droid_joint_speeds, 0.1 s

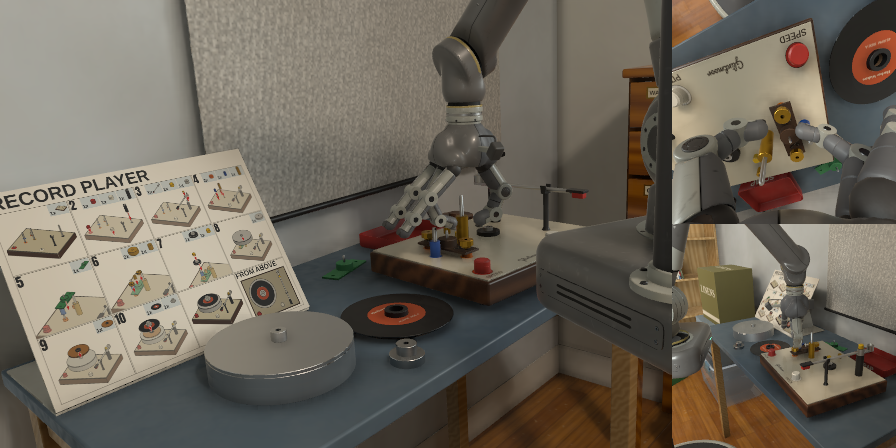R joints 11 13 24 126 -17 48 -87, 465 91 106, 0 4 -100, 0 100 4, 33, tips 0 -32 159, 30 125 157, 0 24 160, -30 125 157. Torso joints 630. Base. Camera -485 604 390, 93 -28 -24, -31 -95 -9

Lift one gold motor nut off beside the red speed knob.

[0.00, 0.00, 0.00, 0.00, 0.00, 0.00, 0.00, 0.81, 0.000, 0.000, 0.000, 0.000, 0.000, 0.000, 0.000, 0.000, 0.000, 0.000, 0.000, 0.000, 0.000, 0.000, 0.000, 0.00]
